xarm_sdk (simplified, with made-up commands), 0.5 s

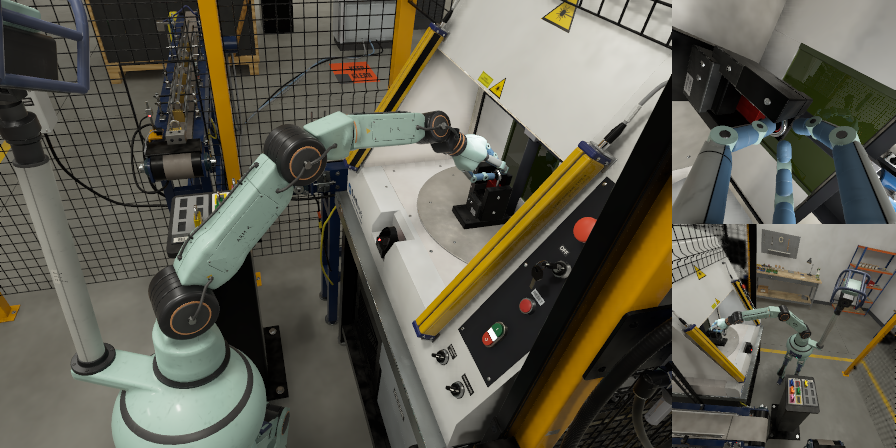R 491 -638 294, 34 -76 -56, 22 -52 83, 23, tips 0 -20 147, 17 10 146, -17 10 146. Base. Camera -564 -414 929, 75 14 -64, 20 -98 2
arm.set_servo_cartesian([491.1, -638.4, 293.8, 124.0, -0.5, 23.6])
arm.set_gripper_position(140)
arm.move_thumb(0.0, -19.7, 146.9)
arm.move_index(17.2, 10.2, 146.3)
arm.move_middle(-16.7, 9.7, 146.5)
base.move(0.0, 0.0, 0.0)

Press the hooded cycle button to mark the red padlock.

arm.set_servo_cartesian([472.0, -595.0, 314.8, 124.0, -0.5, 23.6])
arm.set_gripper_position(142)
arm.move_thumb(0.0, -19.8, 146.9)
arm.move_index(16.8, 9.7, 146.5)
arm.move_middle(-16.6, 9.7, 146.6)
base.move(0.1, -0.1, 0.0)
